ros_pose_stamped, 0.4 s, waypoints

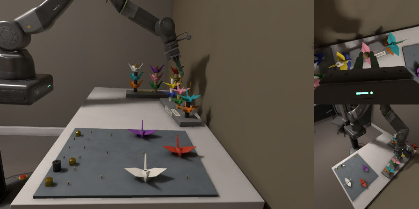R 805 32 211, 42 -4 -91, -10 -99 0, 20. Base. Camera 598 -1026 381, 9 95 -31, 99 -7 7
pose: {position: {x: 0.8046, y: 0.0319, z: 0.2108}, orientation: {x: 0.975, y: -0.051, z: 0.217, w: 0.011}}
gripper: {position: 0.0196}
base: {forward: 0.0000, left: 0.0000, turn_left: 0.000}

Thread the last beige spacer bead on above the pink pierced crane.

pose: {position: {x: 0.8046, y: 0.0322, z: 0.1785}, orientation: {x: 0.975, y: -0.051, z: 0.217, w: 0.012}}
gripper: {position: 0.0000}
base: {forward: -0.0001, left: -0.0002, turn_left: 0.000}
